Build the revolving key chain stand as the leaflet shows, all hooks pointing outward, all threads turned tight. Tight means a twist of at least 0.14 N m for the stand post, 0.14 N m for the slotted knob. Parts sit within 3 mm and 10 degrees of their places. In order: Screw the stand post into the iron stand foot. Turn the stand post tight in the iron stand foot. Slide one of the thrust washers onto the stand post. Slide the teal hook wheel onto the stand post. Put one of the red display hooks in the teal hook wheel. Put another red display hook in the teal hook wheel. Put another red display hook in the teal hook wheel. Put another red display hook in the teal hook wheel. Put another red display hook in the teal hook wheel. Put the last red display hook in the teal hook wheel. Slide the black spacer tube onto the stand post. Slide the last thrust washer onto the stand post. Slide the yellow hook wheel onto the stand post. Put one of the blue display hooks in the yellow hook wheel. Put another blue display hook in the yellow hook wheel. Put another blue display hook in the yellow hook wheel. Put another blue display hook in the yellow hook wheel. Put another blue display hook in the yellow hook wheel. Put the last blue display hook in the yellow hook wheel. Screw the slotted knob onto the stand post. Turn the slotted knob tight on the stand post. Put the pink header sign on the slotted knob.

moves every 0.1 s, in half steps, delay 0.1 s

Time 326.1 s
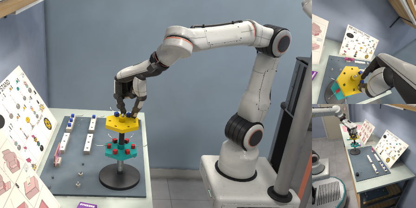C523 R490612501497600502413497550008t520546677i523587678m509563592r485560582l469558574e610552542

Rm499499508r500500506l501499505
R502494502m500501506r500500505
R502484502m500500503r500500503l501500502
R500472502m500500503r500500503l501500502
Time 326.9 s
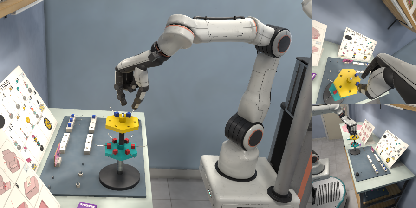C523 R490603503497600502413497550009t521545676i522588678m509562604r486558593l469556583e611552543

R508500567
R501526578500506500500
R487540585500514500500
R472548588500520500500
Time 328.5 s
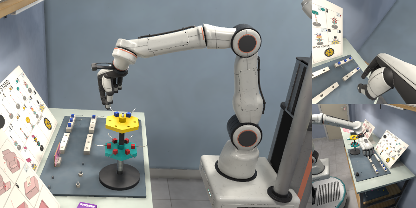C523 R463637569500600502455498589008t521545676i522588678m509562605r486557593l469556584e584553537

R449554579504530502500
R451556575504530502500
R454558571504530502500
R462554560502526502500
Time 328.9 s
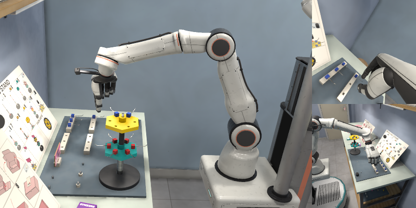C523 R452649586500600502475498597008t521545676i522588678m509562605r486557593l469556584e565559541

R475546541502520502500
R487536519502514502500
R496530506
R500524500
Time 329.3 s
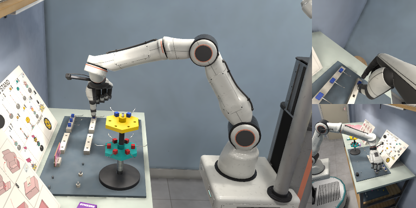C523 R446659595500600502491498600008t521545676i522588678m509562605r486557593l469556584e552567544

R500520498
R500514498502500500500
R502506500
hold
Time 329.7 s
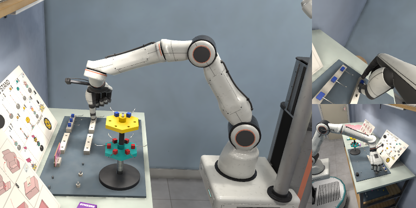C523 R446663595500600503492497600008t521545676i522588678m509562605r486557594l469556584e551568544

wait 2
R502502500t500504500i500495500
R502500500
Ri500495500
Rt500504500i500495500
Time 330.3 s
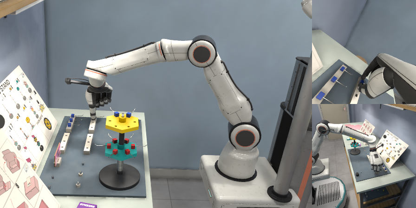C523 R446663595500600503492497600004t521547676i522584678m509562605r486557594l469556584e551568544

Rt500504500i500495500
Rt500505500i501494500
Rt500506500i500499500
Rt501505498i501496498
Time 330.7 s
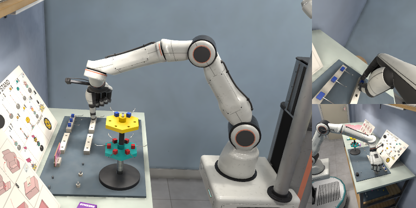C523 R446663595500600503492497600001t521548677i523580679m509562605r486557594l469556584e551568544

R502500500t501508497i501492497m500500497r500500497l501500497
R502496502t501511496i502489496m500499495r500500496l501501496
R502490502r500500496
R502482500m500500495r500500496l501501496
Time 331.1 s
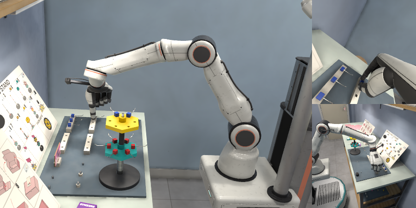C523 R446663595500600503492497600000t521550676i523579678m509562601r486557590l470557581e551568544

R502474500m500500495r500500496
R504462496r500501496l501501497
R509448489m500500496r500501496l500501497
R518430473m500500496r500501496l500501497
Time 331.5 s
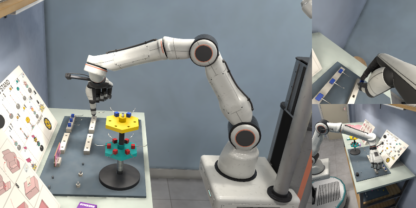C523 R446657595500600504492496600000t521550676i523579678m509562596r486558586l470558577e552567544

R529418458
R538420442m500500496r500501496l500501497
R544430433
R549438425498502498500m500501497r500502498l500501498
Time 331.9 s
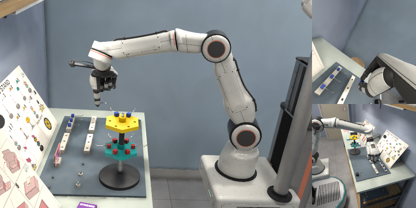C523 R452640585499600504492496600000t521550676i523579678m509562592r486558581l469559574e561561540

R551442423
R553448419m500502498r499502499
R555452417
R555456417
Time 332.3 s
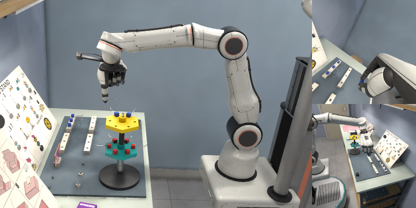C523 R463628568499600504492496600000t521550676i523579678m509564589r486560580l469560573e573556536

R553460417498502498500
R553460415
R555462415
R555462415
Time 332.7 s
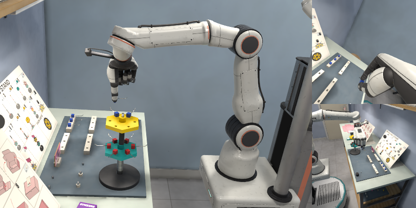C523 R474619550499600504493496600001t521550676i523579678m509564589r486561580l469560573e583553533

R553462415
R551462415
R549464413
R548462411498502496500
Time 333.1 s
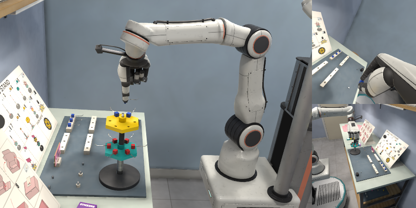C523 R484612534499600504493496600001t521550676i523579678m509564589r486561580l469560573e590552533

R544464411
R538464408
R532464408498500498500
R518472409
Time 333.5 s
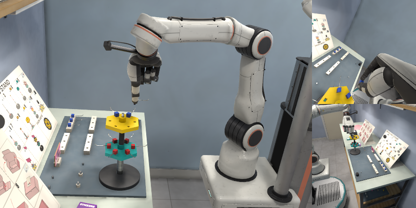C523 R495603512499600504494496600001t521550676i523579678m509564589r486561580l469560573e590552530

R503486418t502510497
R496512436
R495534456498502498500
R497542476
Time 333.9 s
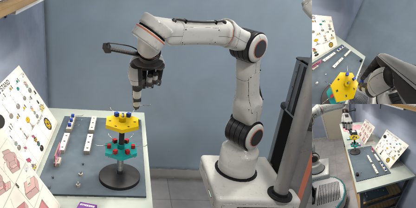C523 R496601497499600504494496600001t521550676i523579678m509564589r486561580l469560573e584554524

R498534492
R502516500
hold
R502498502
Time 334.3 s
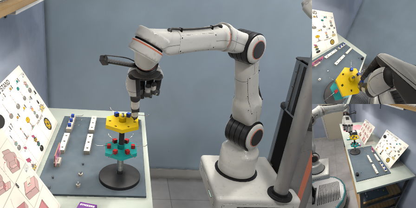C523 R495608493500600504495496600001t521550676i523579678m509564589r486561580l469560573e583555522

hold
R500500502
R502504502
R502510504
R502512504
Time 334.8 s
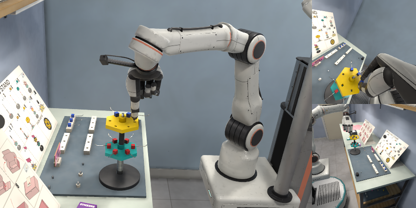C523 R495608493500600504495496600001t521550676i523579678m509564589r486561580l469560573e583555522

R500510504
R502510502
R502510504500498500500
R500506506500488500500
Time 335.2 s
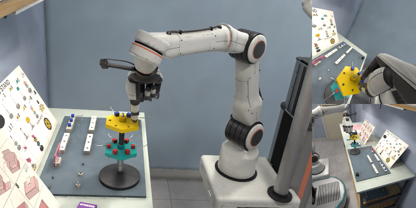C523 R495611494500600504495496600001t521550676i523579678m509564589r486561580l469560573e583555522

R499500510500476500500
R499496516500464500500
R497496518498454502500
R493498520498446502500
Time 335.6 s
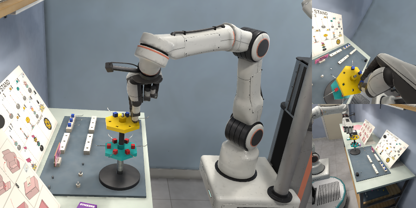C523 R495612495501600504479496598001t521550676i523579678m509564589r486561580l469560573e588553526

R493498520498446502500
R491498517500446502500
R489496515500448502500
R487496515498446502500
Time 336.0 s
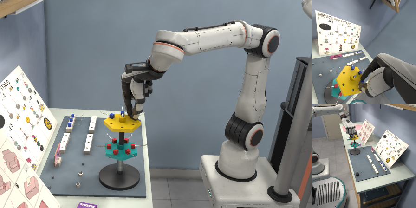C523 R493612498500600503447497584001t521550676i523579678m509564589r486561580l469560573e599552535

R487496515498448504500
R489498511498458504500
R492498507498470502500
R496498504500484502500
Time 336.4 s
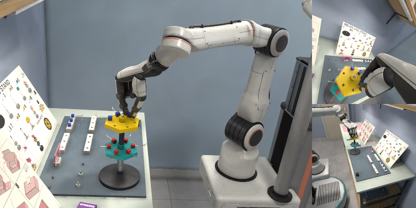C523 R490612501498600502417497555001t521550676i523579678m509564589r485561580l469560573e609552541

hold
hold
R500498502
Rt502508498i501493498
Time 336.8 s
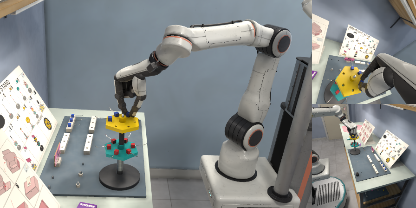C523 R489612502498600502413497549001t521550676i523579678m509564589r485561580l469560573e611552542

Rt501503499i500498499
Rt500499500i500501500
Ri500501500
Rt500498500i500502500
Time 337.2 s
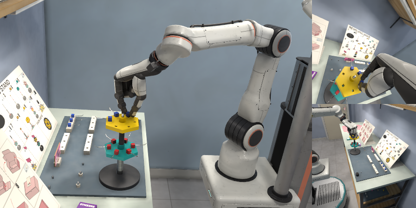C523 R489612502497600502413497549002t522549676i523580678m509564589r485561580l469560573e611552542

Rt500498500i500502500
Rt500495500i499507500m500499502r500499502l500499502
Rt500496500m500500503r501496504l500500504
Rt500499500m500498510r500497509l500498505
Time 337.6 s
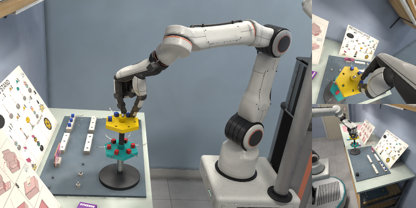C523 R489612502497600502413497549006t521546677i523583678m509564589r486560580l469560573e611552542

Rm500499506r500500506l501497508
R502498502m499499510r500500505
R502490502m499500508r500500503l501499503
R502480502r500500503l501500502
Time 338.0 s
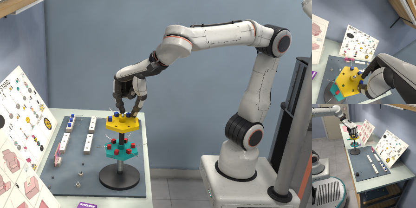C523 R489612502497600502413497549009t521545677i522588678m509562597r486558588l469557580e611552542

R502470506r500500503l501500502
R505470518m500500502r500500503
R513482545l500499502
R520498571r500500502
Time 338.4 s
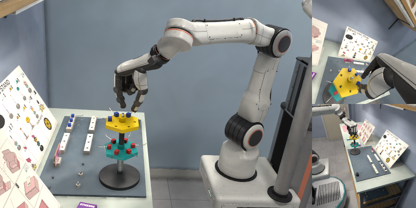C523 R490607503497600502413497549009t521545677i522588678m509562605r486557592l470556584e612552543

R519514587500504500500
R508526591500508500500l501500500
R482538589500514500500
R457546583502520500500
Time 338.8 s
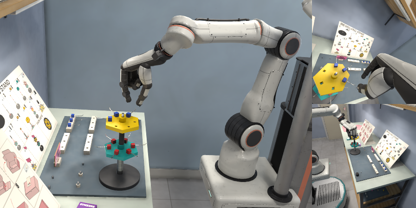C523 R493608518498600502414497550009t521545677i522588678m509562606r486557594l469555585e621554545

R439552574502526500500
R430552568502528502500
R424550561504528502500
R420550557504530502500
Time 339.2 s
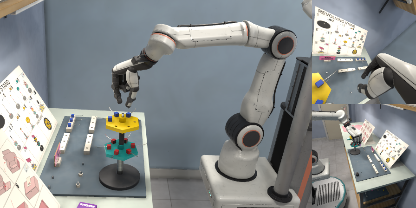C523 R481620536498600501424498565009t521545677i522588678m509562606r486557594l470555585e612552539

R417552553502530502500
R417550551502530502500
R415550549504530502500
R415550547504530502500
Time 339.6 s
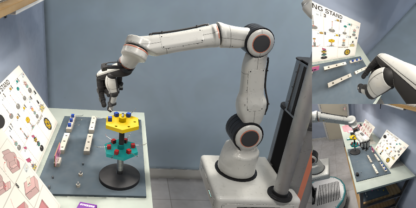C523 R464630548499600502440498580009t521545677i522588678m509562606r486557594l470555585e591552535

R415552547502530502500
R415552547502532502500
R415552545502532502500
R417554545502532502500
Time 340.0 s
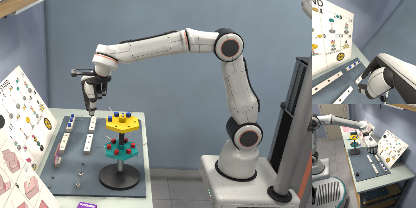C523 R446641559500600502460498592009t521545677i522588678m509562606r486557594l470555585e566559534

R423556543502530502500
R427558542502530502500
R446550531502526502500
R467542518502520502500
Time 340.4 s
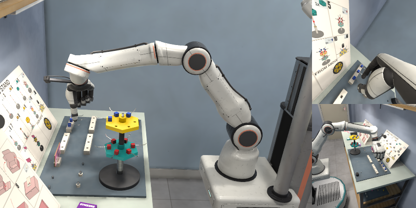C523 R429654568501600503482498598009t521545677i522588678m509562606r486557594l470555585e542574536

R486532507
R496526502
R502522500
R502518500500500502500
